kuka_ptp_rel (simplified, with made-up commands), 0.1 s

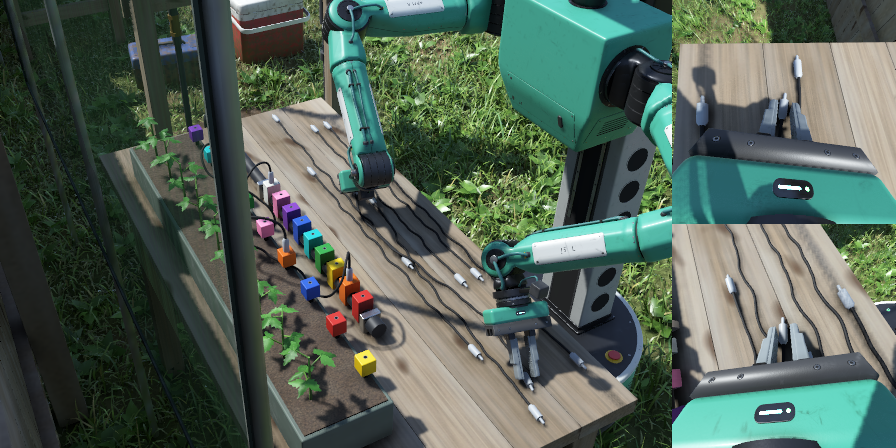R joints 94 13 -123 92 93 -103 1, 525 -169 20, -17 -69 -71, -97 25 -1, 19. L joints 93 61 -123 111 45 -92 -44, 534 490 21, 19 68 -70, 96 -26 0, 19. Torso joints 591. Base. Camera 1281 1196 1123, -36 -70 -61, -88 47 -1

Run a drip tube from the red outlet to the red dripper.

R: PTP_REL {A1 -0.12, A2 -0.05, A3 -0.03, A4 -0.07, A5 -0.06, A6 0.06, A7 0.04}
L: PTP_REL {A1 -0.17, A2 -0.09, A3 -0.03, A4 -0.14, A5 -0.08, A6 0.13, A7 0.10}
